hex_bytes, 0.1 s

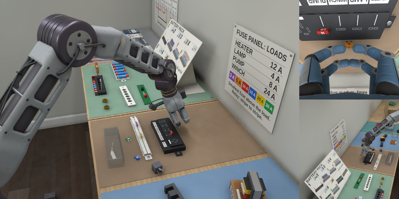R 118 635 874, 32 94 9, -26 0 96, 13, tips 18 -14 131, 18 15 131, -18 6 131, -18 -6 131. Base. Camera 681, 0 52 85, 100 1 0

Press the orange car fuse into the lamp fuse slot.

82E81A7C4800800800FFF800800800800800800800800800800800800800800800
